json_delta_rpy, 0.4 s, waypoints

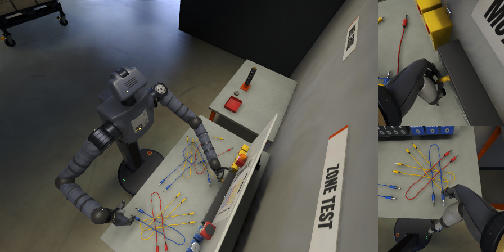R 345 -385 138, -27 58 -77, 85 -23 -48, 96, tips 15 -12 123, 21 106 124, 4 106 125, -13 107 122, -28 104 102. L 716 143 51, 43 -42 -80, -1 -89 46, 0, tips 16 -36 105, 18 -57 108, 6 -45 63, -10 -43 56, -22 -42 51. Base. Camera 638 -401 1311, -25 52 -82, 82 57 11

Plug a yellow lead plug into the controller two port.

{"right": {"position": {"x": 0.7, "y": -0.9, "z": -1.0}, "rotation": {"roll": 0.0, "pitch": 0.1, "yaw": 0.0}, "thumb": {"thumb_x": -0.1, "thumb_y": 0.1, "thumb_z": 0.0}, "index": {"index_x": 0.0, "index_y": -0.1, "index_z": 0.0}, "middle": {"middle_x": 0.0, "middle_y": -0.1, "middle_z": 0.0}, "ring": {"ring_x": 0.0, "ring_y": -0.1, "ring_z": 0.0}, "little": {"little_x": 0.0, "little_y": -0.1, "little_z": 0.0}}, "left": {"position": {"x": -3.0, "y": -1.1, "z": 1.0}, "rotation": {"roll": -0.1, "pitch": -0.4, "yaw": -0.4}, "thumb": {"thumb_x": 4.3, "thumb_y": -16.0, "thumb_z": -8.6}, "index": {"index_x": 3.9, "index_y": 17.3, "index_z": -11.6}, "middle": {"middle_x": 0.0, "middle_y": 0.1, "middle_z": -0.2}, "ring": {"ring_x": -0.2, "ring_y": 0.4, "ring_z": -0.4}, "little": {"little_x": 0.4, "little_y": 0.0, "little_z": -0.1}}, "base": {"forward": 0.2, "left": 0.0, "turn_left": 0.0}}
